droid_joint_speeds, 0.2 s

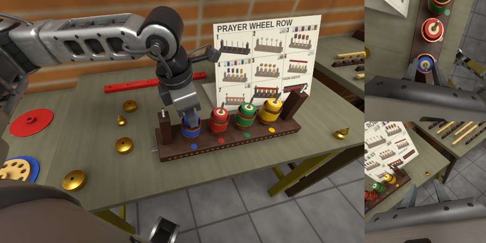R joints 89 93 -62 130 -95 71 32, 414 -339 1017, 70 10 -71, 15 -99 0, 43. L joints 86 49 -80 126 -95 83 23, 378 114 871, 16 -21 -96, -81 -59 0, 36. Torso joints 297. Base. Head 22 49. Camera 112 29 1168, 61 25 -75, 38 -93 0

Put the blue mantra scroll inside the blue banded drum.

[0.00, 0.00, 0.00, 0.00, 0.00, 0.00, 0.00, 0.60, -0.01, 0.00, 0.00, 0.00, -0.01, -0.01, 0.00, 0.58, 0.000, 0.000, 0.000, 0.00, 0.00, 0.00]
